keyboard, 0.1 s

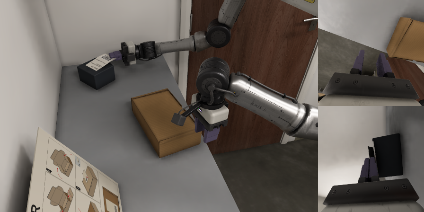R -219 601 1115, -93 0 -36, 0 100 0, 0. L 120 524 544, -1 100 -1, -42 1 91, 34. Base. Camera 686, -1 62 78, 100 1 0

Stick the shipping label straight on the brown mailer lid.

R> d9 r14 s4 x1
